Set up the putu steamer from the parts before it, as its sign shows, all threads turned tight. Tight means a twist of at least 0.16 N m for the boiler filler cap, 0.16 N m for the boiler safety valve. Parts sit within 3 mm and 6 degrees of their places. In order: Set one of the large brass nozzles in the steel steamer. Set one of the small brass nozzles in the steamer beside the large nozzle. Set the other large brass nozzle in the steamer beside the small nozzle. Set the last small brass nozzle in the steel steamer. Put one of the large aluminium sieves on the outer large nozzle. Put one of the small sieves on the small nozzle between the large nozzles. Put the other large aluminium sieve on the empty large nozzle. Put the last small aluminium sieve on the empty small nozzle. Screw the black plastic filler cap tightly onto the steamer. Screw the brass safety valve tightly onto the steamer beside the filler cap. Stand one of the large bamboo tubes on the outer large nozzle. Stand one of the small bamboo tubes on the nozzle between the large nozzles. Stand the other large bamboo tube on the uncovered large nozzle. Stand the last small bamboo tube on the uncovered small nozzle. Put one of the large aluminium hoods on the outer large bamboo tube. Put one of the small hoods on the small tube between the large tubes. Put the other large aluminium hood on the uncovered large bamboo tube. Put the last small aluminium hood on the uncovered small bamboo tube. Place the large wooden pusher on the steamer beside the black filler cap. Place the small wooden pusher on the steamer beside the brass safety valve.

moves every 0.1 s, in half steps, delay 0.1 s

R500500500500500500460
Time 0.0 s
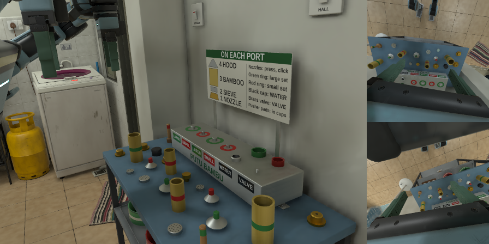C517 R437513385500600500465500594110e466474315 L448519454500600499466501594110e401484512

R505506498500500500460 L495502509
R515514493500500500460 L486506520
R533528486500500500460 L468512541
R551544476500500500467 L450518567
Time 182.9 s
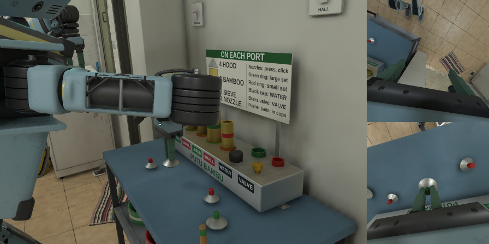C517 R483589463500600500454500589014e503528388 L387529550500600500434500575110e317501570

R531428599
R529428599
R529428599
R529428599
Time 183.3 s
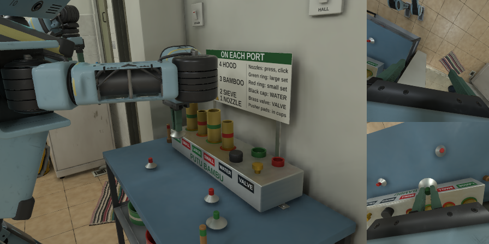C517 R490573484500600499454500589014e503520408 L387529550500600500434500575110e317501570

R529428599
R531428599
R531430597
R528438591
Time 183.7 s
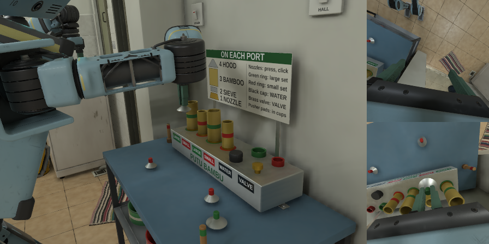C517 R496558506499600499454500589014e497513429 L387529550500600500434500575110e317501570

R526448587
R524468575
R522494563
R517516542
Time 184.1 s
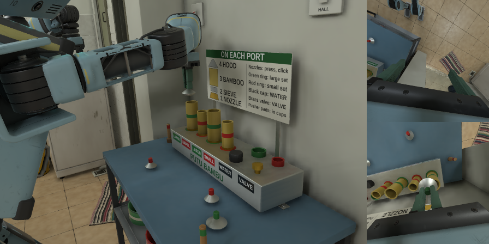C517 R500550522500600499454500589014e486508448 L387529550500600500434500575110e317501570

R509530520
R504528504
R502514500500500500500
hold
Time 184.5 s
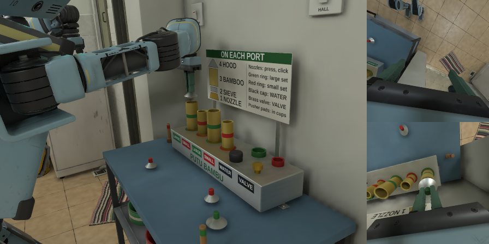C517 R502555525500600500454500589014e484510450 L387529550500600500434500575110e317501570

hold
hold
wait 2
R502508498
R502516498
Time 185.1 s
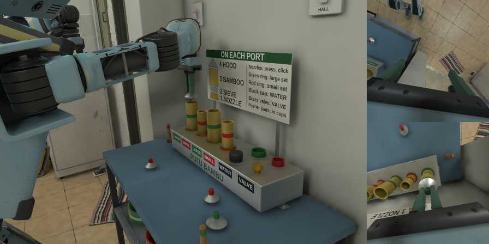C517 R501555525500600500454500589014e484510451 L387529550500600500434500575110e317501570

R502518500
R502514500
R500512500
R500512500
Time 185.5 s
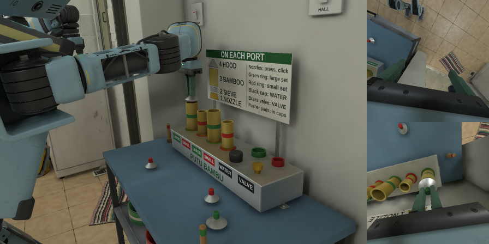C517 R502559525500600500454500589014e484512450 L387529550500600500434500575110e317501570

R500512500
R500510500
hold
hold
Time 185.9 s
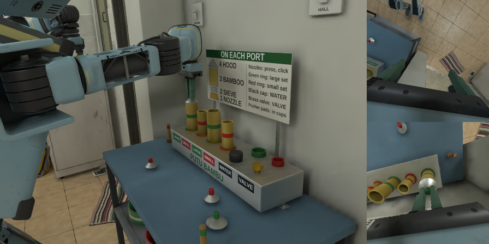C517 R502560525500600500454500589014e485513450 L387529550500600500434500575110e317501570

R500502500500500500515
hold
hold
hold
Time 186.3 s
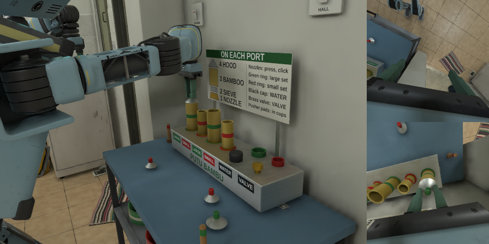C517 R502561525500600500454500589029e485513450 L387529550500600500434500575110e317501570

R498492500
R498476498
R492466492
R477468479
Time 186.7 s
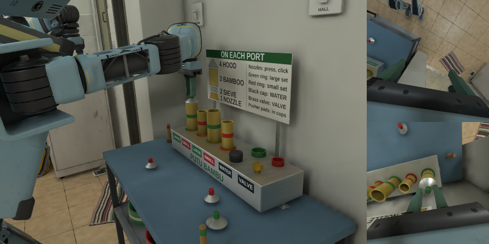C517 R501557524500600500454500589029e485511449 L387529550500600500434500575110e317501570

R463490463500500500503
R451522449
R440548440
R430562432e540528431
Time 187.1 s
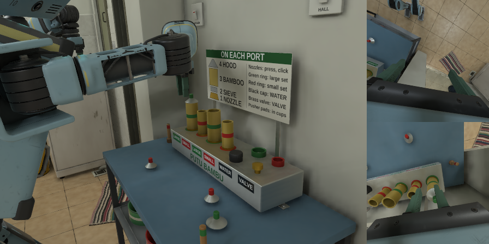C517 R491560514500600500454500589032e493513437 L387529550500600500434500575110e317501570

R424570426
R422572424
R424572426
R426578428
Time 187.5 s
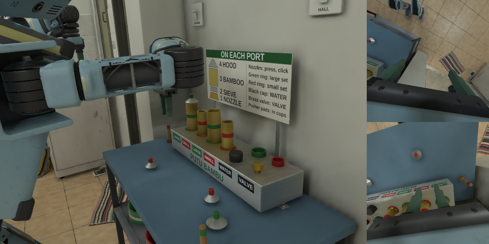C517 R475575498500600500454500589032e500521424 L387529550500600500434500575110e317501570

R430582434
R443586445500500500500
R459584459
R477566477
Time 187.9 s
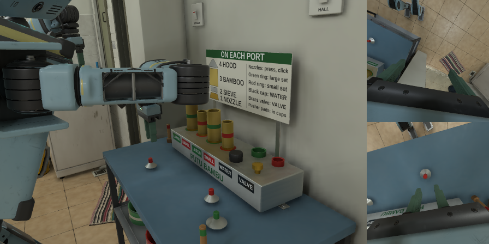C517 R463590486500600500454500589032e501528420 L387529550500600500434500575110e317501570

R492542492
hold
R502504502
hold
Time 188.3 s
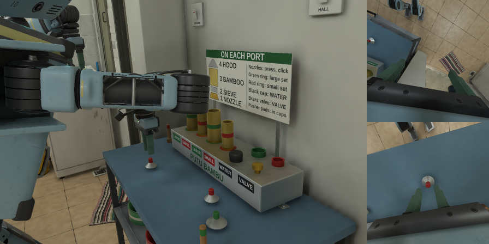C517 R461598485500600500454500589032e500534418 L387529550500600500434500575110e317501570

R500500500
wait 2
R500518500
R500536500e496512502
R500542498
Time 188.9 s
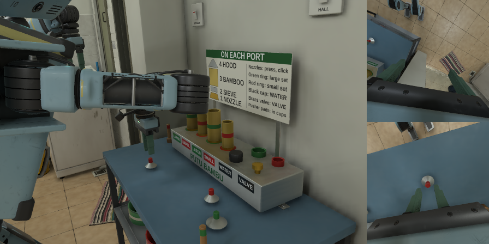C517 R461600485500600500454500589032e500535419 L387529550500600500434500575110e317501570

R500534500
R500526500
R500514500
R500506500
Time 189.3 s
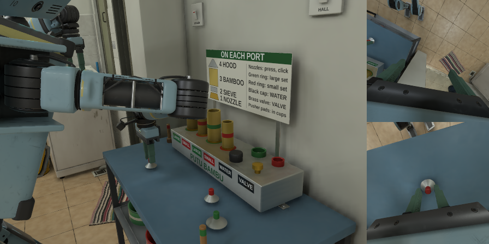C517 R461607485500600500454500589032e499538419 L387529550500600500434500575110e317501570

hold
hold
R500500500500500500469
hold
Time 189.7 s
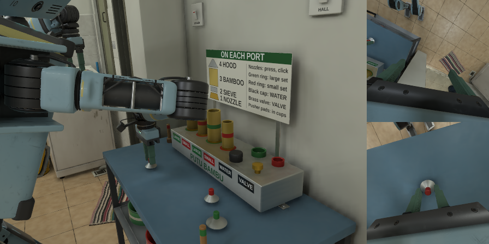C517 R461608485500600500454500589032e499538419 L387529550500600500434500575110e317501570

hold
hold
hold
hold
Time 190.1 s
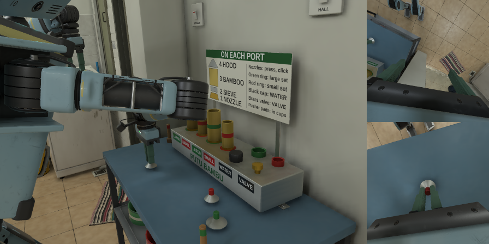C517 R461608485500600500454500589013e499538419 L387529550500600500434500575110e317501570

R500484500
R502462502
R512430506
R524408509
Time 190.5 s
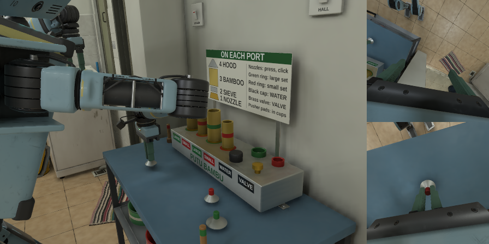C517 R462602485500600500454500589014e500534418 L387529550500600500434500575110e317501570

R545396521
R563398528
R581408536
R591418540
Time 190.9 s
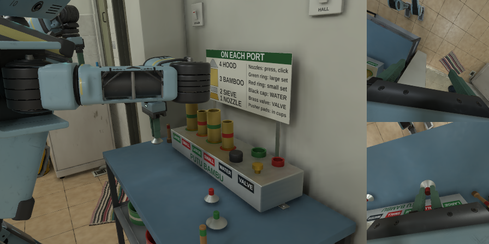C517 R473580490500600500454500589014e501523418 L387529550500600500434500575110e317501570

R597428544
R599432545500500500500e491460528
R599434545
R597438544
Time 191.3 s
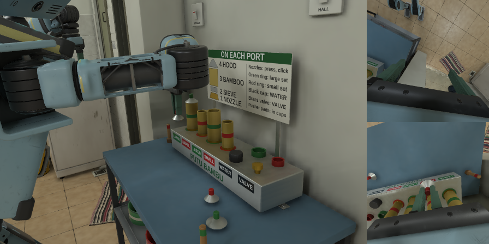C517 R494565499499600500454500589014e499515424 L387529550500600500434500575110e317501570

R583456536
R565478528
R538504517500500498500
R516522506
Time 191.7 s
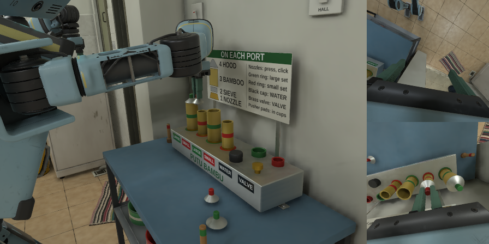C517 R510557507499600500454500589014e496512432 L387529550500600500434500575110e317501570

R504522500
hold
hold
hold
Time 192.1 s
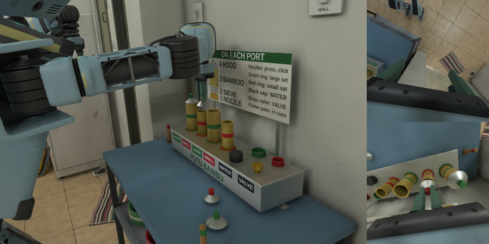C517 R511560507500600500454500589014e496513431 L387529550500600500434500575110e317501570

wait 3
R498508500
R498518502
R500520502
R500516500
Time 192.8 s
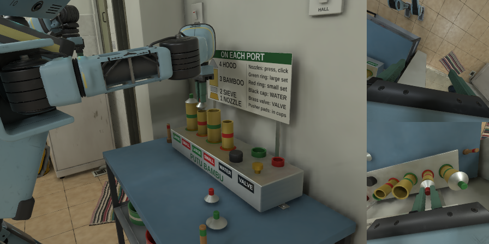C517 R511562507500600500454500589014e496514431 L387529550500600500434500575110e317501570

R500514500
R500512500
R500510500
R500508500
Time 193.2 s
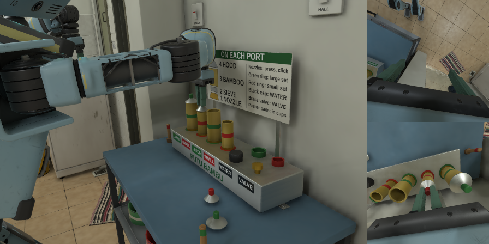C517 R511565507500600500454500589014e497516431 L387529550500600500434500575110e317501570

hold
hold
R500504500500500500515
hold
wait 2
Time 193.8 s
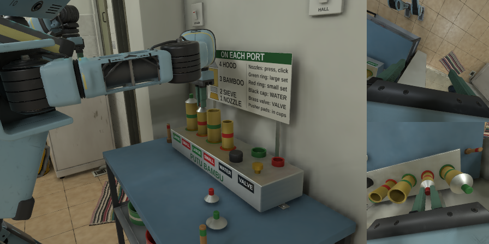C517 R511566507500600500454500589014e497516431 L387529550500600500434500575110e317501570

hold
hold
hold
hold
R500490500
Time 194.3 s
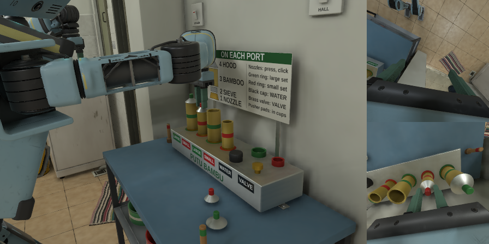C517 R511566507500600500454500589029e497516431 L387529550500600500434500575110e317501570

R500474498
R500452488
R499432472
R501438444
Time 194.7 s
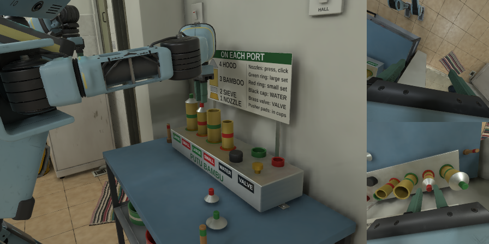C517 R511557504500600500454500589029e497512429 L387529550500600500434500575110e317501570

R502470410
R503508386500500500503
R501534378
R499548376498500502500
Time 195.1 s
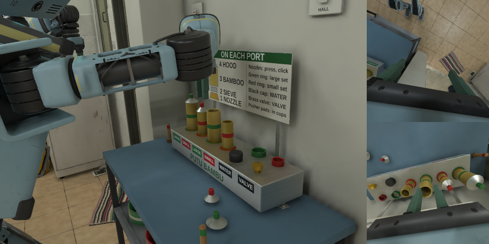C517 R511556482501600501453500589032e503513406 L387529550500600500434500575110e317501570

R499554378e503522374
R501556378
R501556378
R499556378
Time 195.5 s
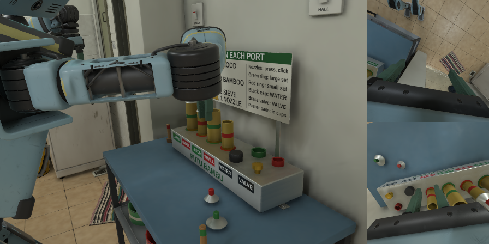C517 R511567456500600500454500589032e502518379 L387529550500600500434500575110e317501570

R499552380
R501552378
R501554378
R501554378
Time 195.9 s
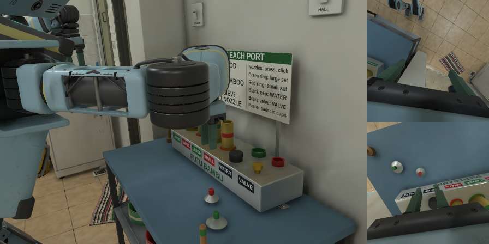C517 R511579430500600500454500589032e493521355 L387529550500600500434500575110e317501570

R499554378
R499554386
R499558400
R500554426e459500461
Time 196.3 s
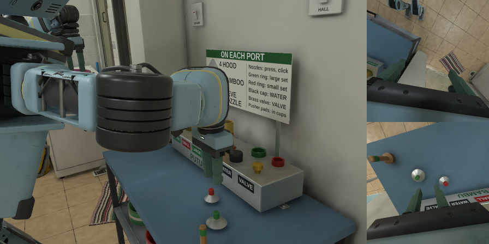C517 R511591406500600500454500589032e479520337 L387529550500600500434500575110e317501570

R501546464e482504484
R502530490e498504500
R502512500e502500502
R500504500e500500500
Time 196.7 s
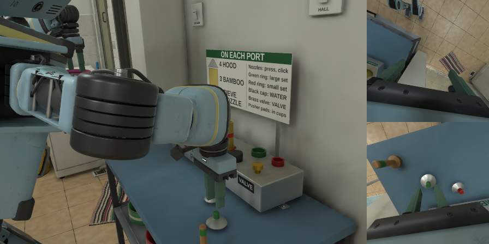C517 R511598401500600500454500589032e477521335 L387529550500600500434500575110e317501570

Re500502500
hold
hold
hold
R500518502
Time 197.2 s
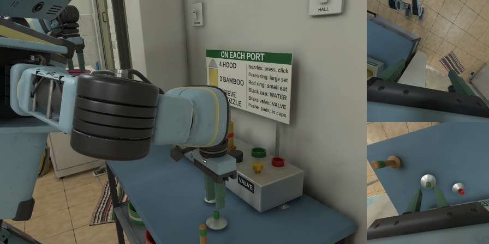C517 R511598401500600500454500589032e477521335 L387529550500600500434500575110e317501570

R502538504
R502542502
R500534500
R500524500
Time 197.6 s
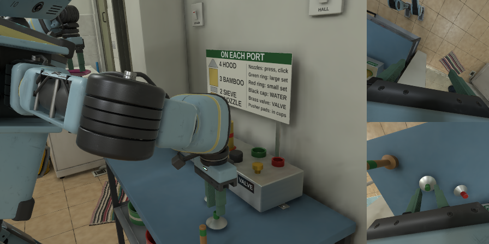C517 R511605401500600500454500589032e479522337 L387529550500600500434500575110e317501570

R500516500
hold
hold
R500500500500500500469
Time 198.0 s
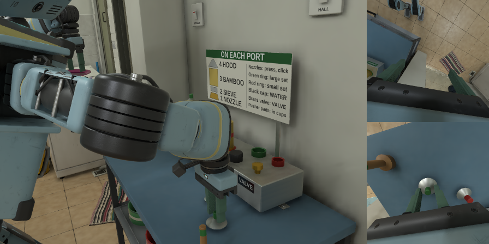C517 R511608401500600500454500589032e479523337 L387529550500600500434500575110e317501570

hold
hold
hold
hold
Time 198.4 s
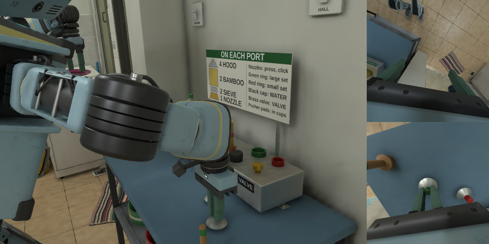C517 R511608401500600500454500589014e479523337 L387529550500600500434500575110e317501570

hold
R500482502
R500462506
R501434522
R503414542
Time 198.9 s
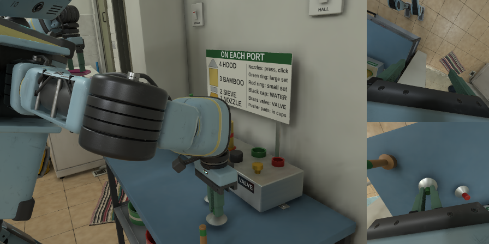C517 R511602402500600500454500589014e479522337 L387529550500600500434500575110e317501570

R508410570
R510418594
R511428608500500500500e564496580
R511436614e562486588
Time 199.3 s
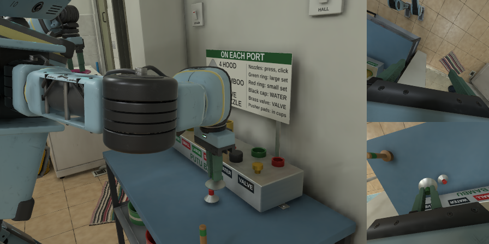C517 R513584418500600500454500589014e489522348 L387529550500600500434500575110e317501570

R513440616e559486599
R511446616
R511444618
R511444618
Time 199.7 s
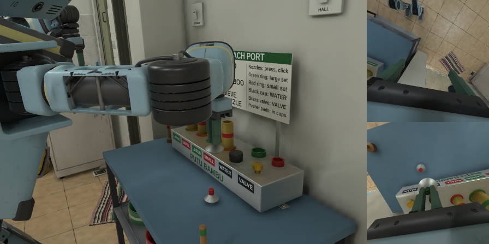C517 R515571443500600500454500589014e500519371 L387529550500600500434500575110e317501570

R511444618
R511444616
R513444616
R513450614e497470618
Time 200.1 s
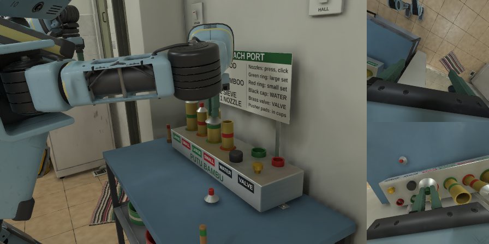C517 R518558468500600500454500589014e504514397 L387529550500600500434500575110e317501570

R511464602e489472606
R508480582
R505502546
R502522516
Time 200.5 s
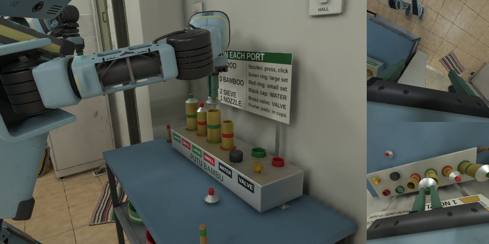C517 R520552489500600500454500589014e502510415 L387529550500600500434500575110e317501570

R502518502
R502506500
hold
hold
